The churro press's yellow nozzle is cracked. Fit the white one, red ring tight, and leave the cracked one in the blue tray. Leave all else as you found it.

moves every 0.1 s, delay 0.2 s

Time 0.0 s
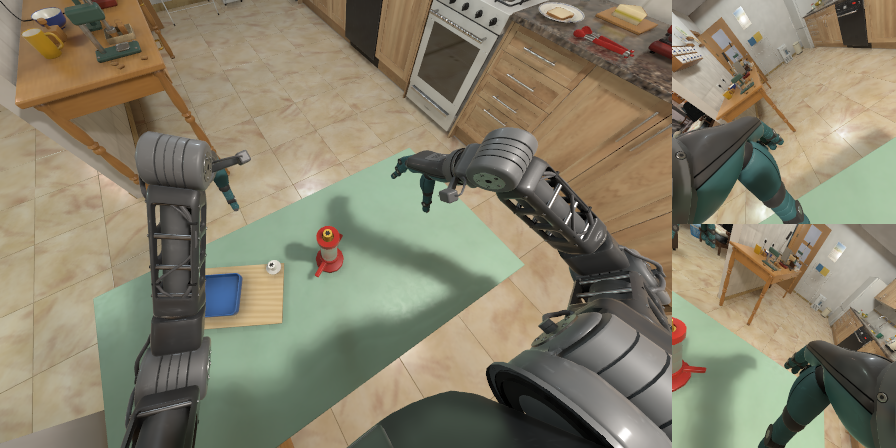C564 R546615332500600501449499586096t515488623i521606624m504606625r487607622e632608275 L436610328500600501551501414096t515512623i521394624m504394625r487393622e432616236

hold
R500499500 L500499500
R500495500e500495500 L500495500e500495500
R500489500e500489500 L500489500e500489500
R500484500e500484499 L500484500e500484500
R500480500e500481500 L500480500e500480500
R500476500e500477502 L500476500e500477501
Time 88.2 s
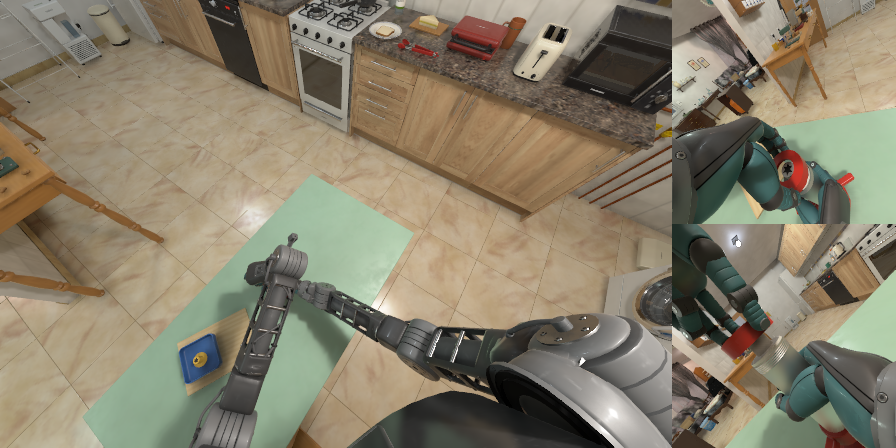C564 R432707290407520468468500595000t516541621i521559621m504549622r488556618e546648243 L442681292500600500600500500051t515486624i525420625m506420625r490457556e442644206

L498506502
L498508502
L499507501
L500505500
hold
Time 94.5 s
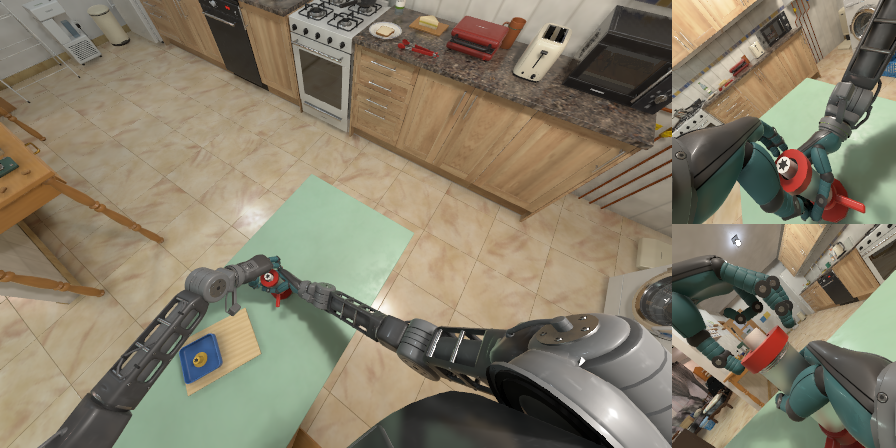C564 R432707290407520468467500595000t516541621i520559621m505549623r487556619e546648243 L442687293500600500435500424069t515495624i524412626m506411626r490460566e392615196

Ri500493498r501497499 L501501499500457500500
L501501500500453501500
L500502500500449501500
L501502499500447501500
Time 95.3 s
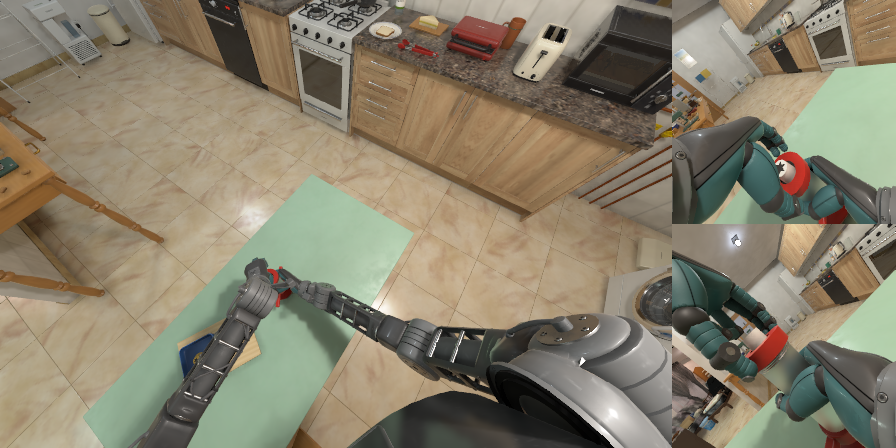C564 R432707290407520468467500595000t516541621i521559621m505549623r488556619e546648243 L442687293501600500558500419069t515495624i524412626m506411626r490460566e413636191

L502501499499470501500
hold
hold
hold
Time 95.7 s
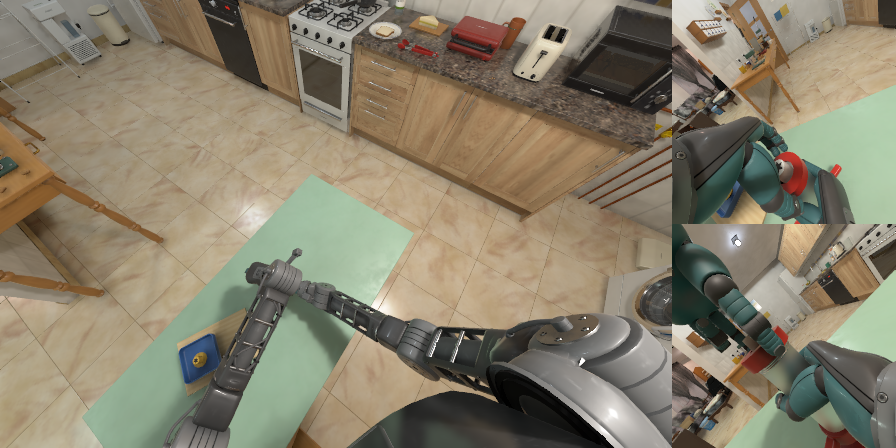C564 R439704291407520468467500595000t516541621i521559621m505549623r488556619e554645243 L449684294501600501595500470069t515495624i524412626m506412626r490460566e437639201

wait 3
L501500500
hold
hold
Lt500498500m500501500
Lt500495500i500504500m500505500
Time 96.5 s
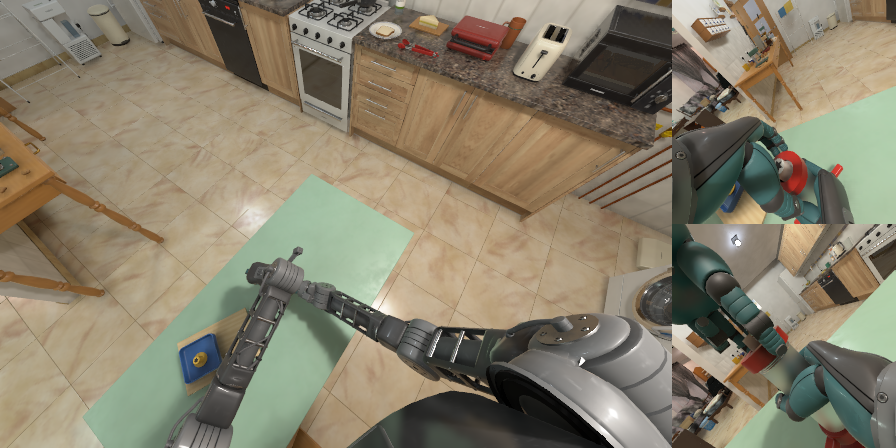C564 R432707290407520468468500595000t516541621i521559621m505549623r488556619e546648243 L442687293500600500596500471069t515495624i524412626m506412626r490460566e431642201

Lt500495500
Lt500495500i500504500m500505500
Lt500495500i500504500m500505500
Lt500495500i500504500m500505500
Lt500501500i500505500m500502500
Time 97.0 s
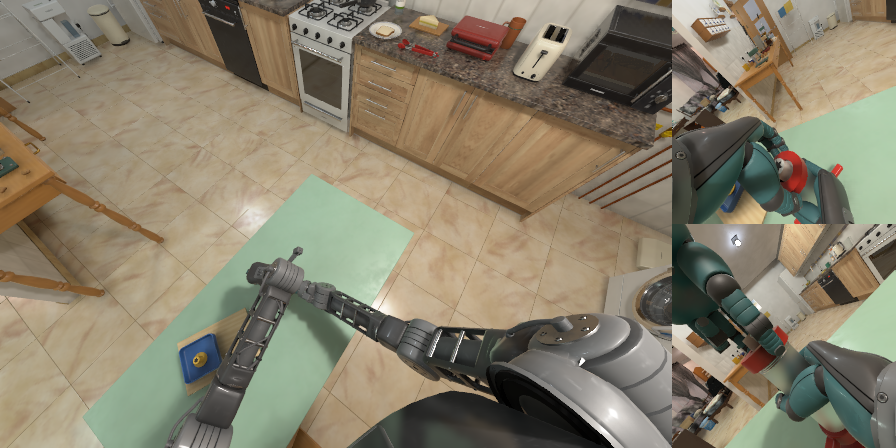C564 R432707290407520468468500595000t516541621i521559621m505549623r488556619e546648243 L442687293500600500596500471058t515490624i524416626m506417626r490460566e431642201

Lt500501500i500505500m500500499
Rt502523490i500494499 Lt500491500i500503500m500505499
Lt501475496i499510498m500512497r500500497
Lt503461490i498517497m500518495
Lt503459488i498519496m499520494r500500497
Lt504459488i498521496m499522494r500500497
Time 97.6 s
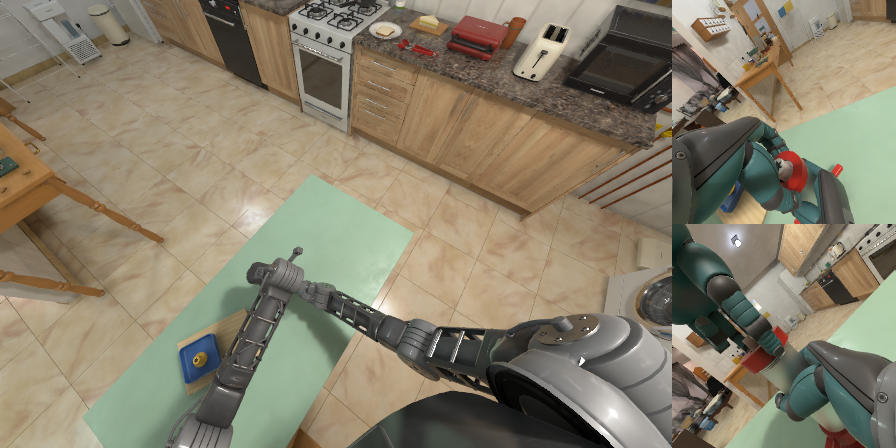C564 R432707290407520468468500595000t516541621i521560622m505549623r488556619e546648243 L442687293500600500596500471052t515487624i524420625m506420625r490459564e431642201

hold
Lr500500497
Lr500500497
hold
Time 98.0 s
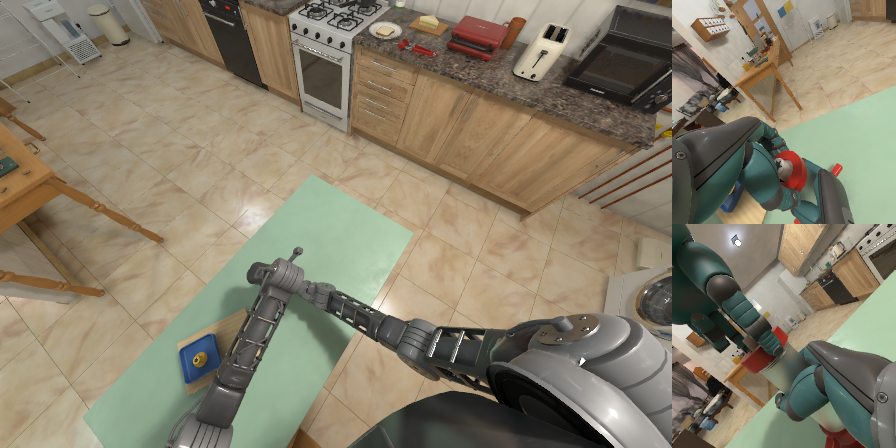C564 R432707290407520468467500595000t516541621i521560622m505549623r488556619e546648243 L442687293500600500596500471051t515486624i524420625m505420625r490459561e431642201

L500500500500505500500r500499497
L500500500500524500500
L499500500500543500500
L499500499500552500500t503459488m501521494r500499499e452482473
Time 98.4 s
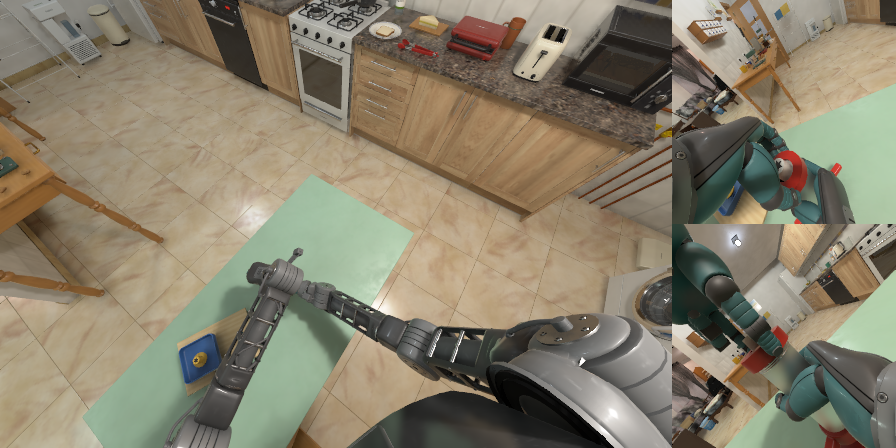C564 R432707290407520468467500595000t516541621i521560622m505549623r488556619e546648243 L442687293500600500593500464051t516486624i524420625m505420625r490459557e430642201

L500499500500554500500
L500499500500555499500
L500499499501554499500e456468488
L500499499501552499500
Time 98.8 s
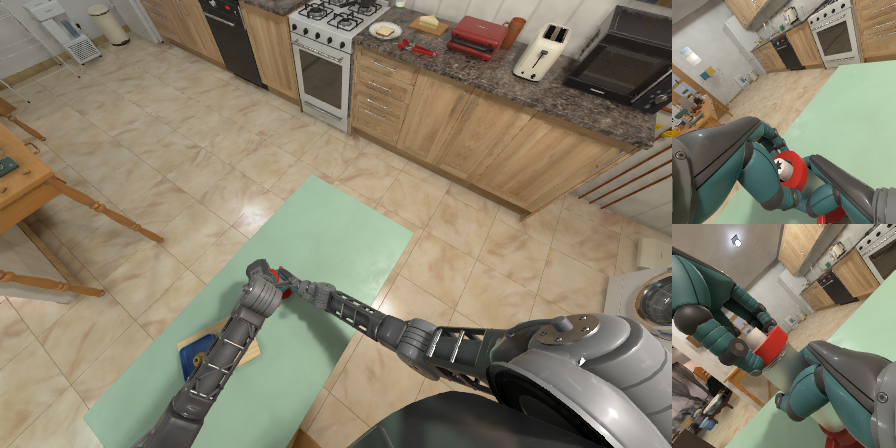C564 R432707290407520468468500595000t516541621i521560622m505549623r488556619e546648243 L443687293499600499544499410051t516486625i524420625m506420625r490458556e413636191

L500498500500550499500t501459487r499499500
L500498501500546499500
R500500500 L499498501500542499500
L499497501500539499500e486473522
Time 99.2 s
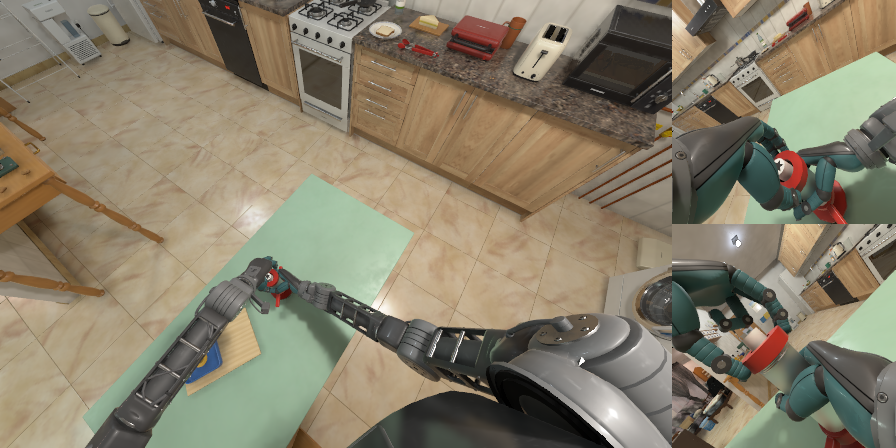C564 R432707290407520468468500595000t516541621i521560622m505549623r488556619e546648243 L443688292499600499472499404051t516486625i524420625m506420625r490457556e397622189

L499497501500538499500
L499497502500538499500
L500497501500540499500
L500497501500546500500
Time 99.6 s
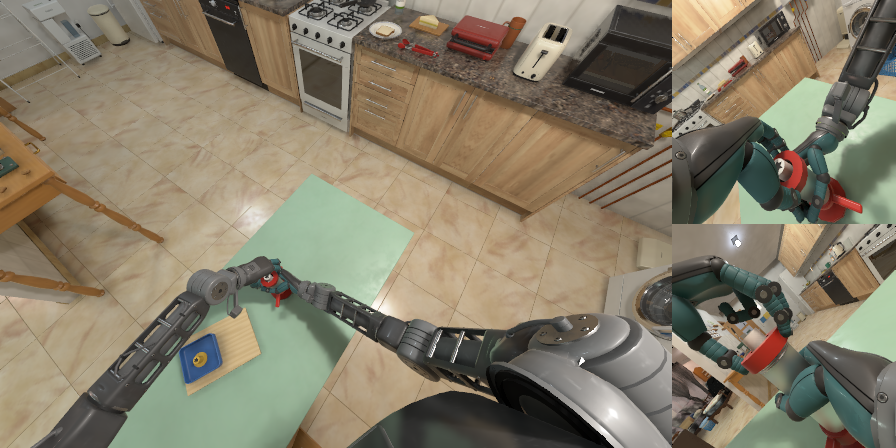C564 R432706290407520468468500595000t516541621i521560622m505549623r488556619e546648243 L442688291500600500425500434051t515486624i524420625m506420625r489457556e391612197

L500497502500552500500
L501497502499554500500e523495548
L501497501499554500500
L501497501500555500500
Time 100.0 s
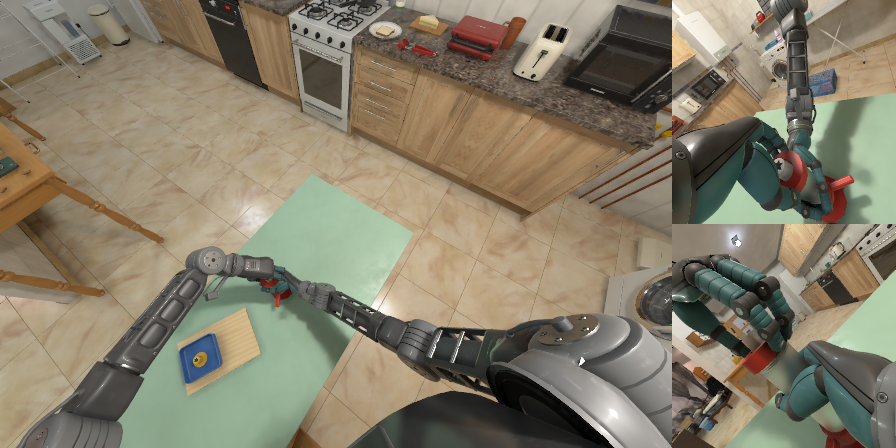C564 R432706290407520468468500595000t516541621i521560622m505549623r488556619e546648243 L442688292500600501400500496051t515486624i524420625m506420625r489457556e396612210

L501497501500555500500e533488545
L501497501500555501500e532483542
L501497501499548502500
Rt501522490i500492497 L501497501499528501500
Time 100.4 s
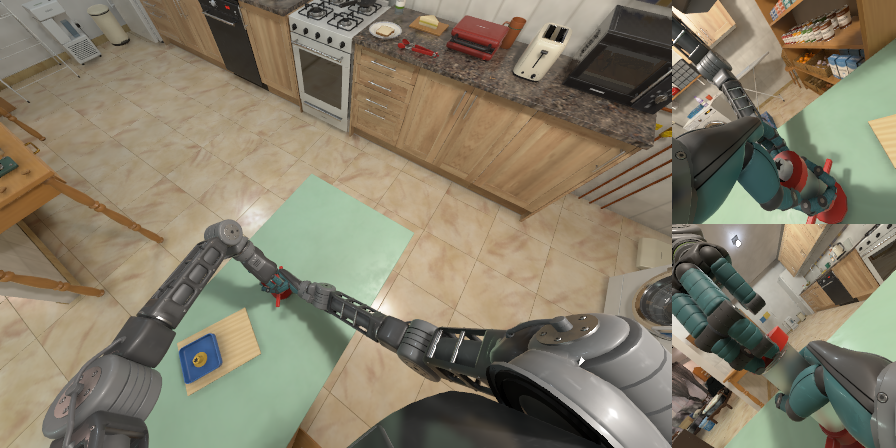C564 R439703291407520468468500595000t516541621i521560622m505549623r488556619e554645243 L449685292501600501427500568051t515486624i524420625m506420625r489457556e415606229

L500497500499510501500
hold
Ri499494499 L500497501
L501497501500500500500t502472494i498514498m500514497
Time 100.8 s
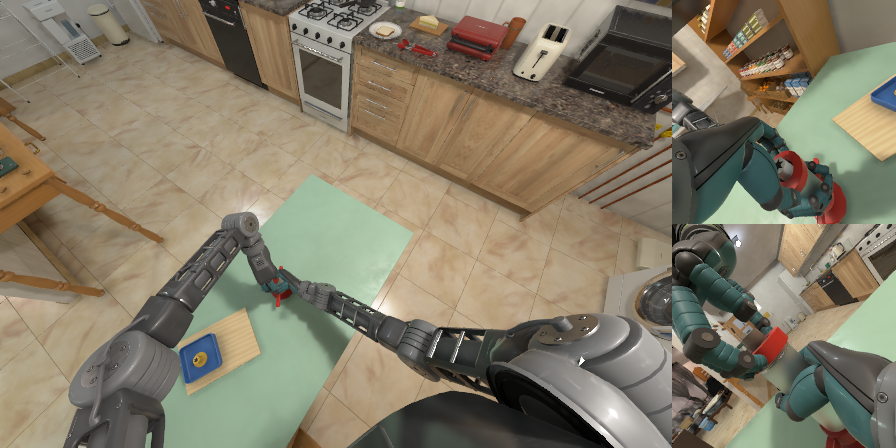C564 R439704290407520468468500595000t516541621i522558621m505549623r488556619e554645243 L449685292500600500455500589051t515486624i524420625m506420625r489457556e423603237

L501497501500499500500t500493500i499503500m500503500
L500497501500496500500t500502500i500498500m500499500
L500498501500494500500t500503500i500497500m500497500
L500498501500487500500t500507499i500494500m500494499r500501501
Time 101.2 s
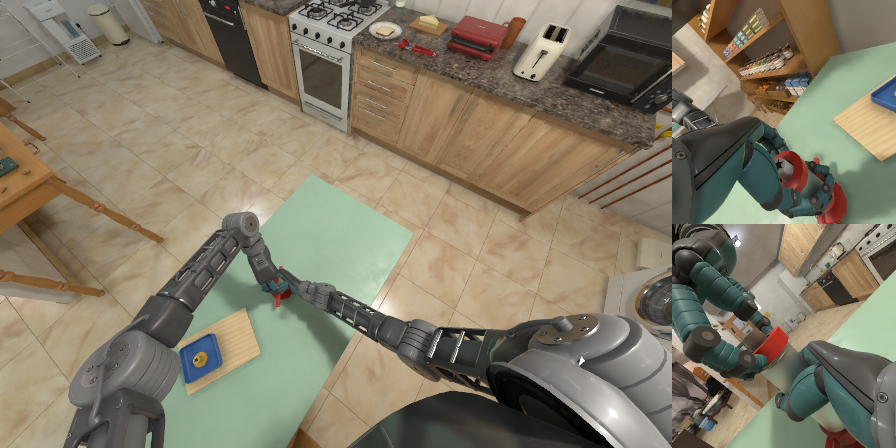C564 R439704291407520468468500595000t516541621i521559622m505549623r488556619e554645243 L449685292500600500454500589053t515488625i524419626m506419626r489457556e423603237

L499500500500470500500t500511499i499489500m500489499r500502505e482503484
L498501499500455500500t500507500i499492500m500493500r501503506
L498501499499448500500t500501500i499499500m500499500r501502506
L499501500500447499500i500503500r500501505e468508458
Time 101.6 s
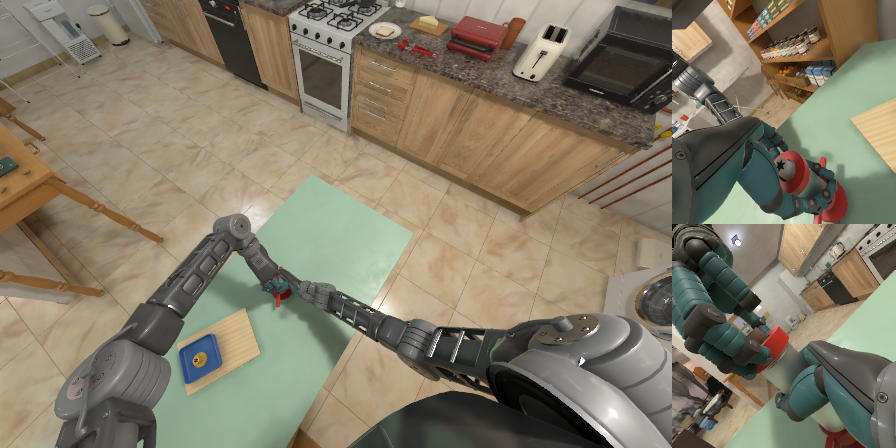C564 R439704291407520468467500595000t516541621i521559622m505549623r488556619e554645243 L449684293500600500428499570071t515496624i524410626m506410625r489458559e419604234

L499501500500447499500r500500504
L498500500500447499500t500499500
L499501499500447499500
L499501500501449500500e479497462
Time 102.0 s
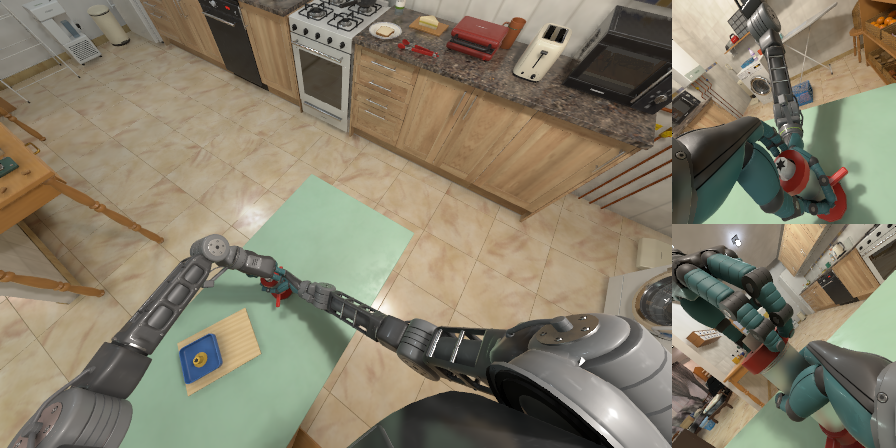C564 R432707290407520468467500595000t516541621i521559622m505549623r488556619e546648243 L442688292500600499400500501069t515496624i524411626m506411625r490460565e399610218

L500501499501454500500e487502466
L501500499501458499500e498515466
L501501498501460499500e506523468
L500502499500461500500
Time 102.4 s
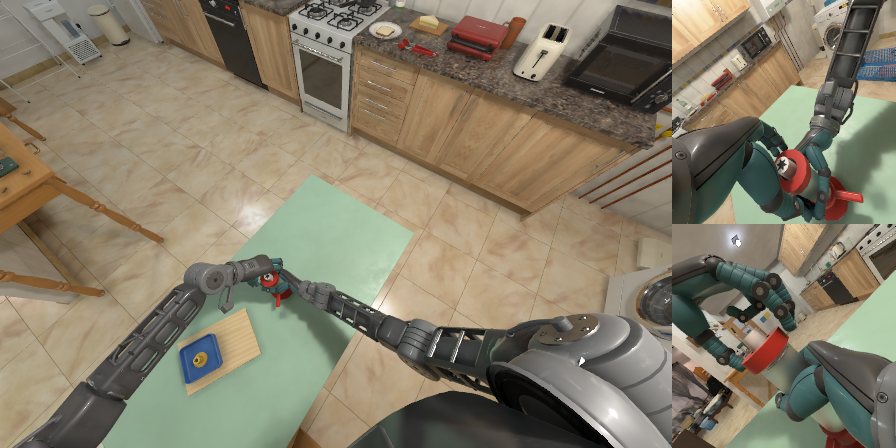C564 R432707290407520468467500595000t516541621i521559622m505549623r488556619e546648243 L442687292500600499423499436069t515495624i524411626m506411625r490460566e391610202

L499502500500462501500
L500501499500459501500
L501501499500453501500
L501502499501449501500
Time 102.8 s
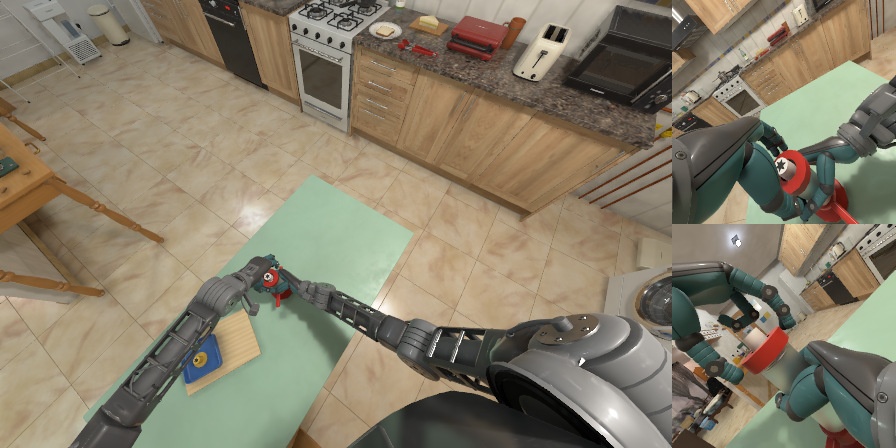C564 R432707290407520468467500595000t516541621i521559622m505549623r488556619e546648243 L442688292500600499470499405069t515495624i524411626m506411625r490460566e394619191

L501502500501447501500
L501501499500447501500
L502501499499447501500
L502501499499447501500
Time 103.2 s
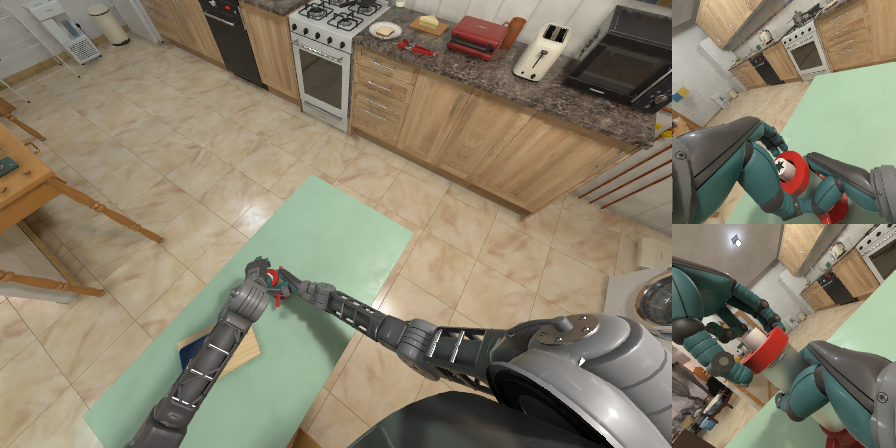C564 R439704291407520468467500595000t516541621i521559622m505549623r488556619e554645243 L449684293501600500542500409069t515495624i524411626m506411625r490460566e415629188

L502501499499447501500e549516530
L503501499499460501500
L502501499499481501500
L501501498
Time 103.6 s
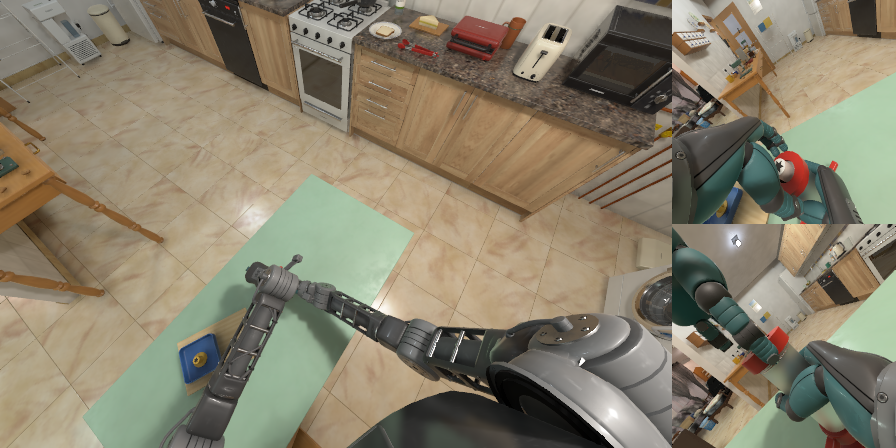C564 R439704291407520468467500595000t516541621i521559622m505549623r488556619e554645243 L449684293501600501593499463069t515495624i524411626m506411625r490460566e435639197

L500501499499500501500
Rt501521492i500492498m499494497 L501500500t500498500m500501500
Lt500494500i500504500m500505500
hold
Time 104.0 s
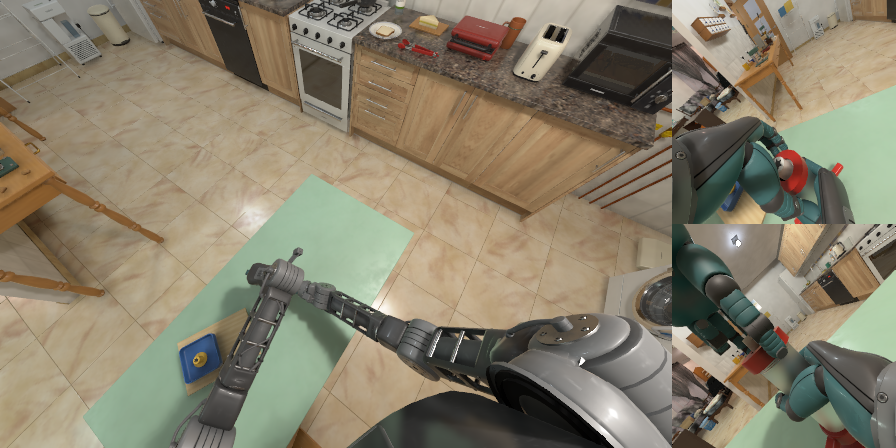C564 R432707290407520468468500595000t516541621i521559622m505549623r488556619e546648243 L442688293500600500596500471069t515495624i524411626m506411625r490460566e432643200

Rt501523490m501496498 Lt500494500i500504500m500505500
Lt500495500i500504500m500505500
Lt500496500i500504500m500505500
Lt500501500i500504500m500501500
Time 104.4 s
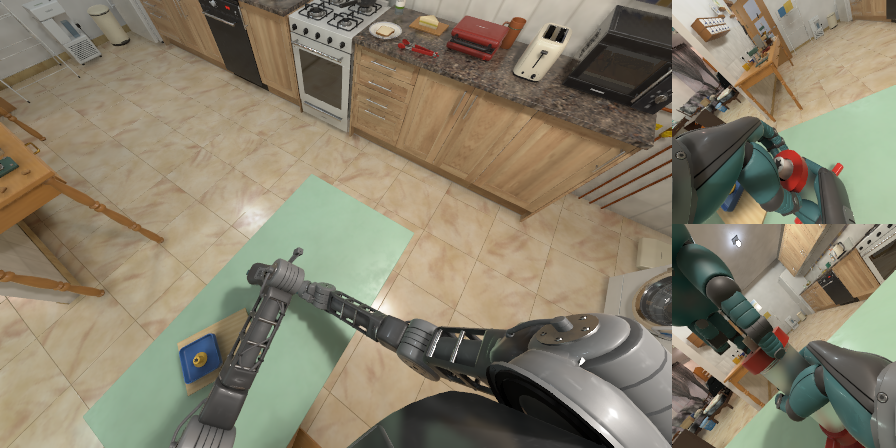C564 R432707290407520468468500595000t516541621i522559622m504548622r488556618e546648243 L442687293500600500596500471058t515489624i524416626m506417625r490460566e432643200

Lt500492500m500504500
Lt501476497i499510499m500511498r500500498
Lt503462490i498517497m500518495r500500497
Lt503460488i498519496m500519494
Lt504460487i498521496m500522493r500500497
Lt504460488r500500497
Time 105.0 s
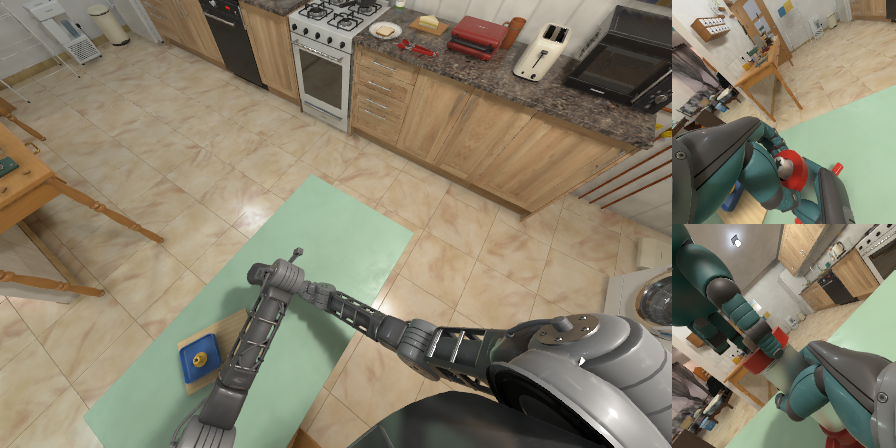C564 R432707290407520468468500595000t516541621i522559622m505549622r488556618e546648243 L442687293500600500596500471052t515486624i524418626m506419625r490460564e432643200

hold
Lr500500497
hold
hold
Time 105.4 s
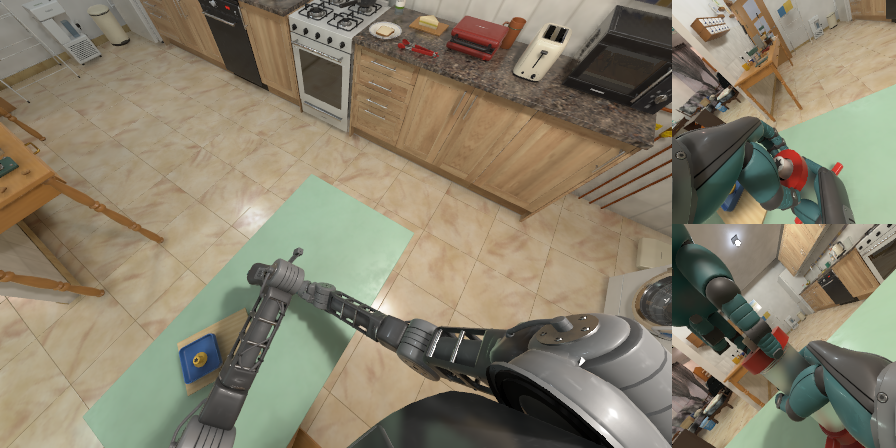C564 R432707290407520468468500595000t516541621i522559622m505549622r488556618e546648243 L442687293500600500596500471051t515485624i524419625m506420625r490460561e432643200

Lm499521494r500499498
L499500501
hold
Lr500499499
hold
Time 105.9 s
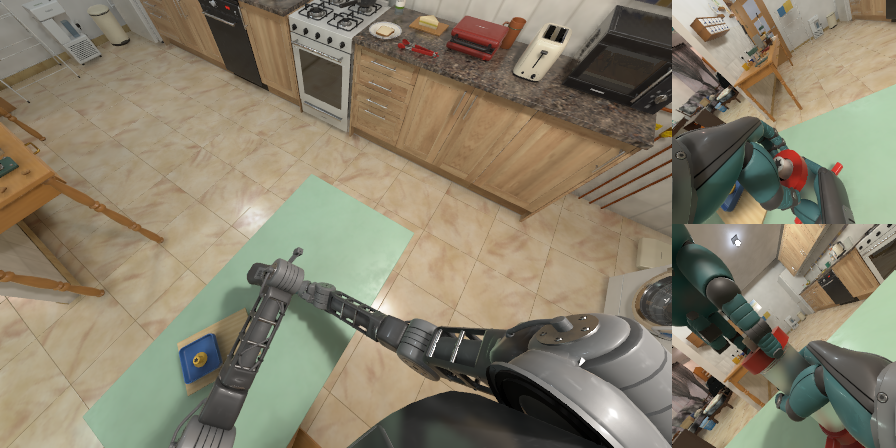C564 R432707290407520468467500595000t516541621i522559622m505549622r488556618e546648243 L442688293500600500596500471051t515485624i524419625m505420625r490459557e432643200

hold
L499499500500521500500m501521494r500499499
L499499501500543500500e459490475
L497499500501554500500
L498499501501555500500
L499499501501555500500e452472481
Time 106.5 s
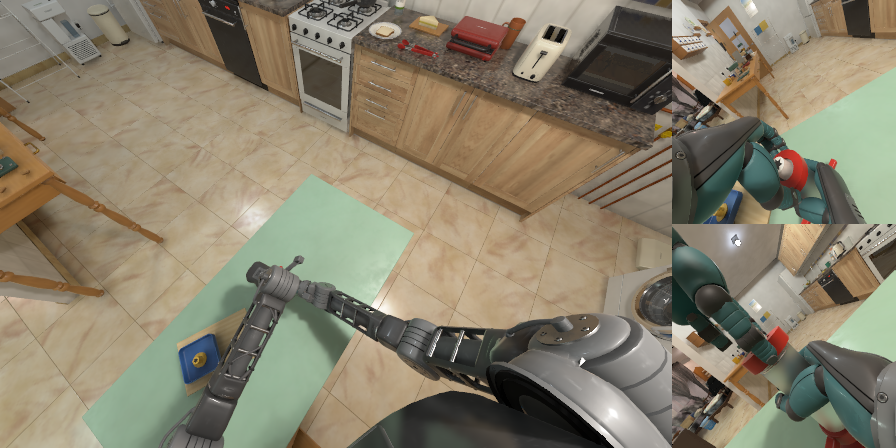C564 R439704291407520468467500595000t516541621i522559622m505549622r488556619e554645244 L450684293500600499583499444051t516486624i524419625m506420625r490457556e432638196

L498499502501554499500
L497498502500552499500
L498498502500551499500
L499498502501547499500t501459487m500520494
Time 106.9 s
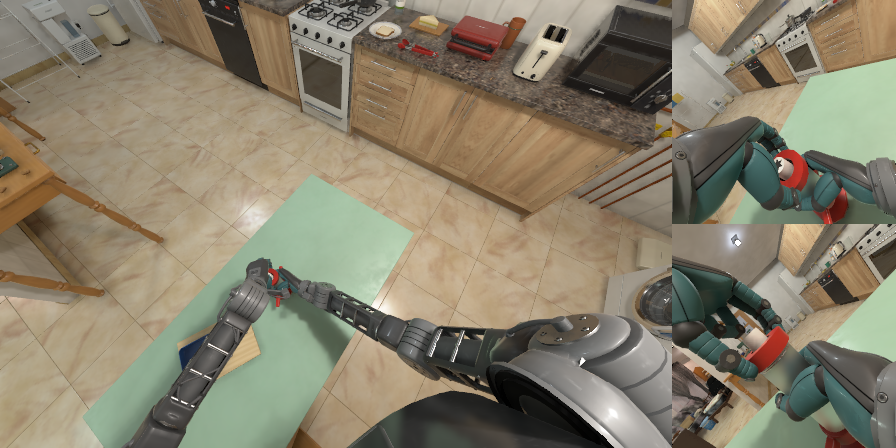C564 R439704291407520468467500595000t516541621i522559622m505549622r488556619e554645244 L450685293500600499519499402051t516486625i524419625m506420625r490457556e412627188

L498497502501542499500
L499497502500539499500e485472523
L499497503500538499500
L499497504501539499500
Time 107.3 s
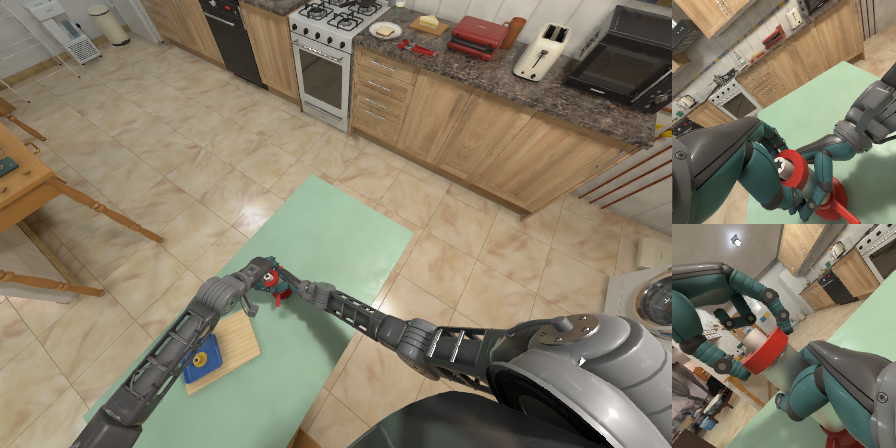C564 R432707290407520468467500595000t516541621i522559622m505549622r488556619e546648243 L442688292499600499453499412051t517486625i524419625m506420625r490457556e394618192

Rt502522490i499491497m500497499 L500497503500541499500
L501497503500547500500
L501497503500552500500
L501497502500554499500
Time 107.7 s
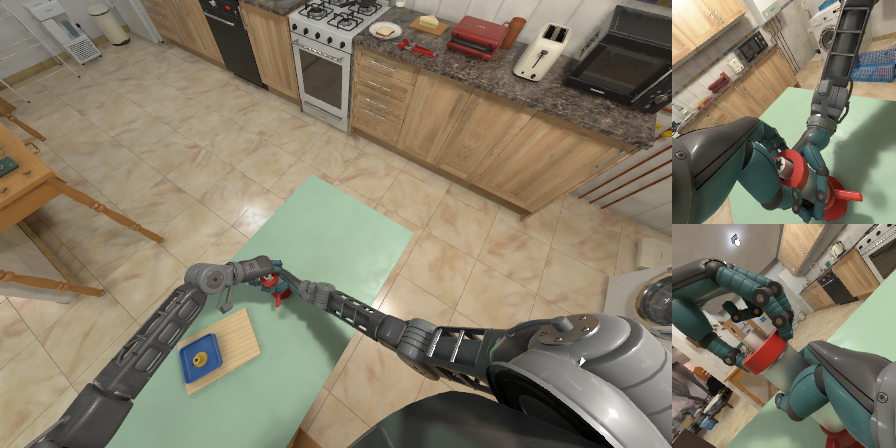C564 R432707290407520468467500595000t516541621i522559622m505549622r488556618e546648243 L442689292500600500413500451051t517486625i525419625m506420625r490457556e393613202

L501496502500555499500e527490550
Rt501521491m500496499 L502496502500555500500e530487550
L502496502500555501500t500459487e532486546
L502497501500555501500e533485541
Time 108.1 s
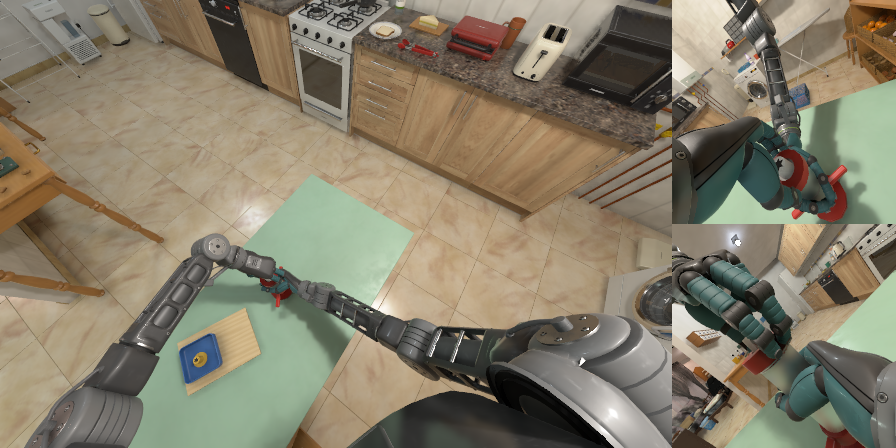C564 R432707290407520468467500595000t517541621i521559621m505549622r488556618e546648243 L442689292501600500403501525051t517486625i524419625m506420625r490457556e403612220

L502496501500549501500
L501496502500529500500
hold
hold
